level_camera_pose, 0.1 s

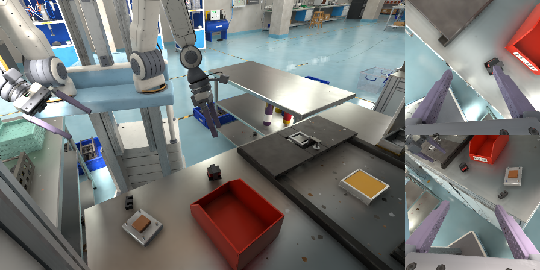R -373 281 494, 79 62 -5, -37 40 -84, 80. L 31 377 581, 31 92 -23, -20 -18 -96, 71. Camera 521, -3 57 82, 100 5 0
R407570374579562495463540416080 L508594395531592477480482404071

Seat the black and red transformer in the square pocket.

L506599388540590481485485402071
